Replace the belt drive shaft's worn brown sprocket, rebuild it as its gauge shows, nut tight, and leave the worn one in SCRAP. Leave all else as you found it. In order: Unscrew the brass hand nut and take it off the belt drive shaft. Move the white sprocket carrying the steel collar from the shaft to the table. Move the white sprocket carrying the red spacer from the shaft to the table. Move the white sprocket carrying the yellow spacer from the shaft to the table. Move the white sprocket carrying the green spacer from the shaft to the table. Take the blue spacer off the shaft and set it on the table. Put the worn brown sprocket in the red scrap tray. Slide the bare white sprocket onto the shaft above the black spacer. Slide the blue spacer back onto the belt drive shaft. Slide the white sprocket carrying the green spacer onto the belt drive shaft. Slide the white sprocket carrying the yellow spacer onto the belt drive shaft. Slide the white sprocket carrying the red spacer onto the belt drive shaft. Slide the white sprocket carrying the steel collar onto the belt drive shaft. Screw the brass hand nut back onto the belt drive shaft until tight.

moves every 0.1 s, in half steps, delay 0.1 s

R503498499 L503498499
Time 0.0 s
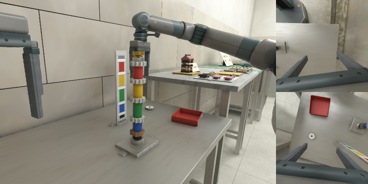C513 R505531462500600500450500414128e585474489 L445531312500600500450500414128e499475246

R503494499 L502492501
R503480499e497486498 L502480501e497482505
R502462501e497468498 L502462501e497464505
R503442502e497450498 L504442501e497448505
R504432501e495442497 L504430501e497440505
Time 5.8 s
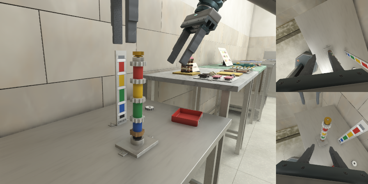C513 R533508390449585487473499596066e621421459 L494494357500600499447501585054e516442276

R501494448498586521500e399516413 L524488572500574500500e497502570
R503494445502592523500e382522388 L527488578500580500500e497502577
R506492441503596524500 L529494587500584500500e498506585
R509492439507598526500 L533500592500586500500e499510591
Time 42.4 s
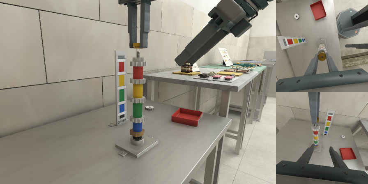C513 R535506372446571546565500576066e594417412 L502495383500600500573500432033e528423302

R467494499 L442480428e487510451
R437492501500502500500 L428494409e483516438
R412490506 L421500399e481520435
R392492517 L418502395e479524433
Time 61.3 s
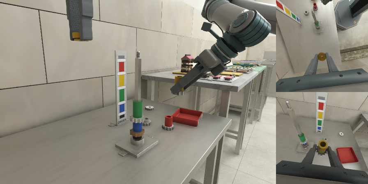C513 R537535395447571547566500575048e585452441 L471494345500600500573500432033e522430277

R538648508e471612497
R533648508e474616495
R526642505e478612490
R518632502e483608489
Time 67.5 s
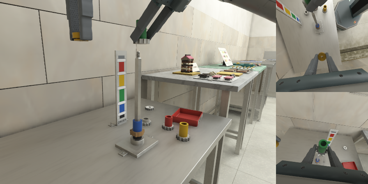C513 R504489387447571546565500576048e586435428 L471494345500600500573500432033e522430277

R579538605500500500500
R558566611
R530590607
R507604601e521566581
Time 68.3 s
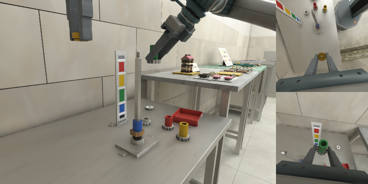C513 R515509418447571546565500576048e598446456 L471494345500600500573500432033e522430277

R480616595e515584553
R481618593e516584549
R481618593e516584544
R481616593e517582540
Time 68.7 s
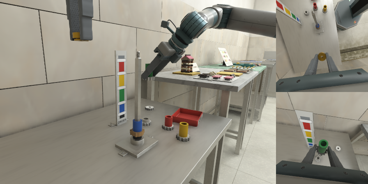C513 R512527432447571546566500576048e601458464 L471494346500600500573500432033e522430277

R481616593e516580534
R481618590
R484624578
R487630566
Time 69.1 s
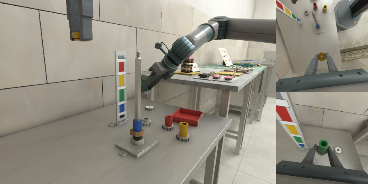C513 R508548448447571546566500576048e604473471 L471494346500600500573500432033e522430277

R492632548e498592506
R497624529e492584497 Le496504509
R500602514e488570489
R502576504e491550492
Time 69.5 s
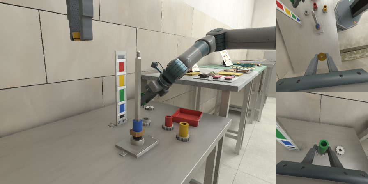C513 R506566456447571546566500576048e604484472 L471494346500600500573500432033e522430277

R502544501e493534493 Le497504508
R503522499e494522494
Re496510495
hold
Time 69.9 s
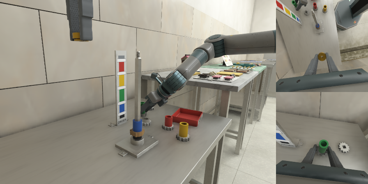C513 R506576456447571546565500576048e603490471 L471494346500600500573500432033e522430277

hold
hold
R503500499500500500519
hold
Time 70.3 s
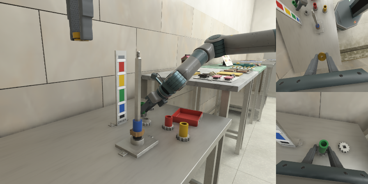C513 R506576456447571546565500576048e603490471 L471494346500600500573500432033e522429276

R502498501
hold
R504494498
R514480490
R528460476
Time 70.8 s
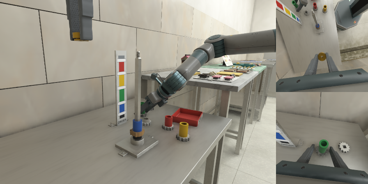C513 R506576456447571546565500576067e603490471 L471494346500600500573500432033e522429276

R544436455
R555420431e499454502
R554422404e481454482
R546434381e461462464
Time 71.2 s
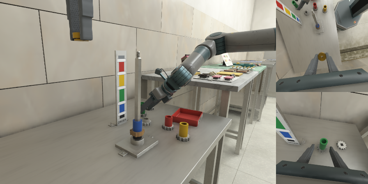C513 R511569450446571546565500576067e604486472 L471494346500600500573500432033e522429276

R535452365e443480445
R526464356e431492430
R521472350e422498415
R519474349e420500403
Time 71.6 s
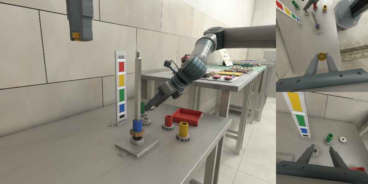C513 R518560428446571546565500576067e594481463 L471494345500600500573500432033e522429276

R517478348e422504400
R513480347e425508392 Le497498508
R507484349e428510387
R503490348e431518380
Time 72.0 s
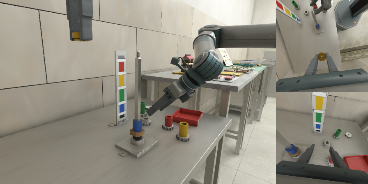C513 R519557408447571546565500576067e585481451 L471494345500600500573500432033e522429276

R494496354e438520377
R486502363e447522378
R472508395e460518398
R456514432e474518427 Le497510508
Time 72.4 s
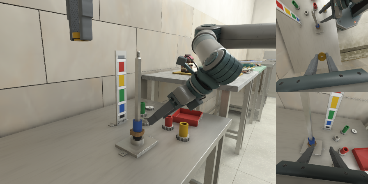C513 R518556385447571547566500575067e575484432 L471494345500600500573500432033e522429277

R436516484
R420518526
R422516549
R433512549
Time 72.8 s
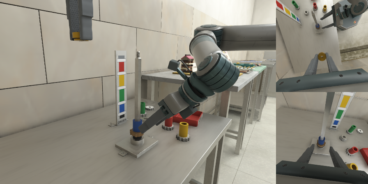C513 R510559378447571547566499575067e572486423 L471494345500600500573500432033e522430277

R458506534
R478502519
hold
R501498503499500502460
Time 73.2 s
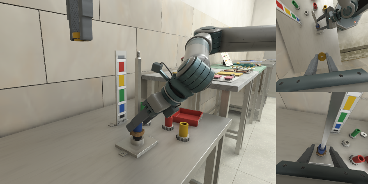C513 R501561384447571547566500575067e572487426 L471494345500600500573500432033e522430277

R503498502500500500460
R503498502500500500460
R502498501500500500490
R502498501500500500490
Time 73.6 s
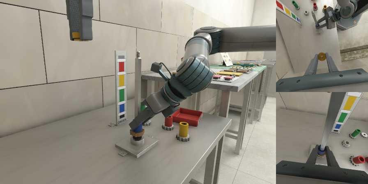C513 R501561385447571546566500576031e573487426 L471494345500600500573500432033e522430277

R502498501500500500490
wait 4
R503474499
R503446499
R503408499
R504380501e506422509
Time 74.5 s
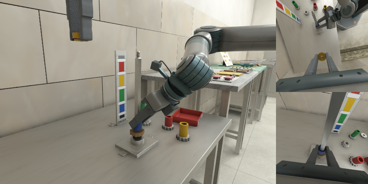C513 R501558385447571546565500576031e573485426 L471494345500600500573500432033e522430277

R503360502
R503350502
R503348499
R503346499
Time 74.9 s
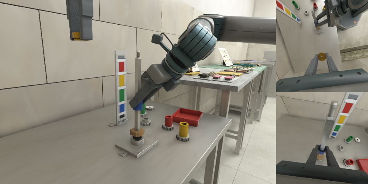C513 R501539385447571546565500576031e574473428 L471494345500600500573500432033e522429277

R503346499
R503346499
R503346499
R504348501e524410489
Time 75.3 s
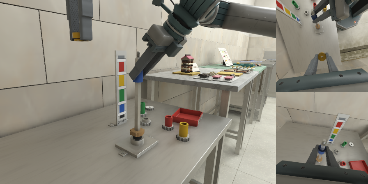C513 R501513385447571546565500576031e577456428 L471494345500600500573500432033e522429277

R513360499e532396485
R528378494e535398487
R557412483e541402489
R588452472e539416492
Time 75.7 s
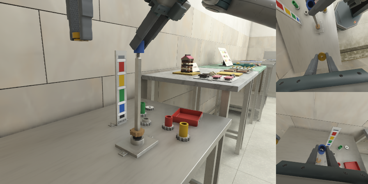C513 R502494384447571546566500576031e581444426 L471494345500600500573500432033e522429277

R610496465e537426491
R618534463e528442487
R605576469e508480488
R582608478e486518488
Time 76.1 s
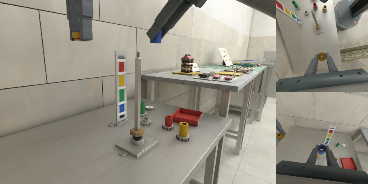C513 R516489379446570546565500576031e587431425 L471494345500600500573500432033e522429277

R558634486
R537644491
R526648493
R522648496
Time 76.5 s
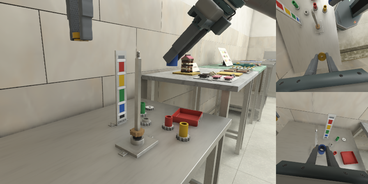C513 R526508376447571546565500576031e584435423 L471494345500600500573500432033e522429277

R521648494e455594484
R521648494e458592479
R521648494
R518650495
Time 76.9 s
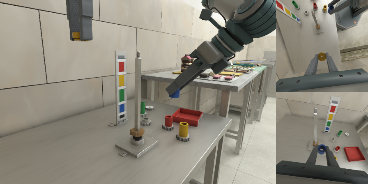C513 R529531376447571547566500575031e577449420 L471494345500600500573500432033e522429277

R518650495e467624488
R514648497
R511640498
R508628498
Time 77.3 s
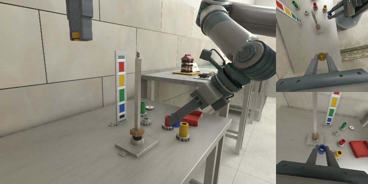C513 R531554375447571547566499575031e572466418 L471494345500600500573500432033e522429277

R506602499
R506576499e494560487
R503544499e497534493
Re499516494
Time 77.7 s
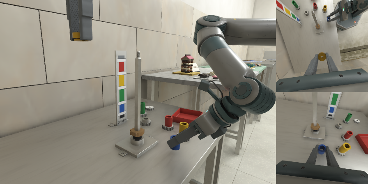C513 R531572375447571547566499575031e570480415 L471494345500600500573500432033e522429277

hold
hold
hold
hold
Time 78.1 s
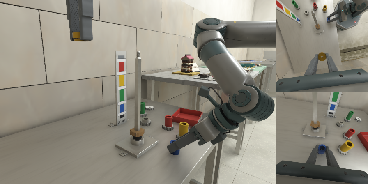C513 R531575374447571546566500576031e569482415 L471494345500600500573500432033e522430277

R503500502500500500535
hold
hold
R503498499
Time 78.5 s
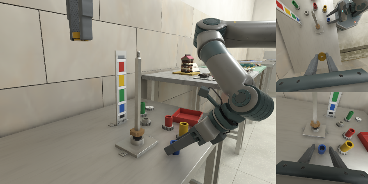C513 R531575375447571546566500576066e569482415 L471494345500600500573500432033e522430277

R504494498
R514480490
R525464481
R533444469
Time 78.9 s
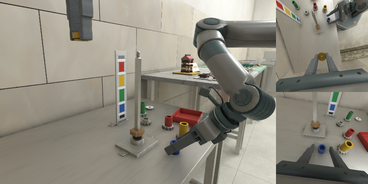C513 R532574374447571546566500576066e569482415 L471494345500600500573500432033e522430277

R532432463
R507434471
R476448482
R436468503e503474499
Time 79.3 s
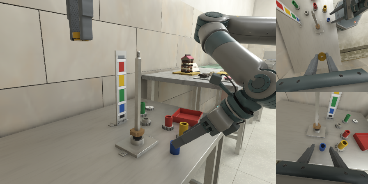C513 R536565369447571546565500576066e569477412 L471494345500600500573500432033e522430277

R404484518
R385498536
R377504548
R381510563
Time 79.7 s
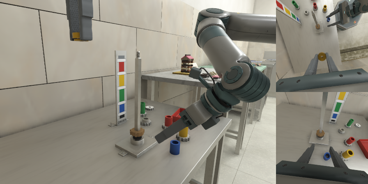C513 R521563371448571547566499575066e569474413 L471494345500600500573500432033e522430277

R390512571e507512533
R411512568
R433510554
R459506535
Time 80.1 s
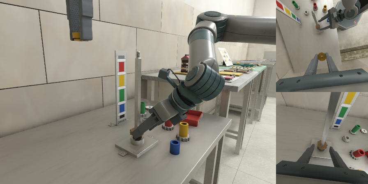C513 R505565381448571547566499575066e570476417 L471494346500600500573500432033e522430277

hold
hold
R501498503501500503460
R502496501499500502460
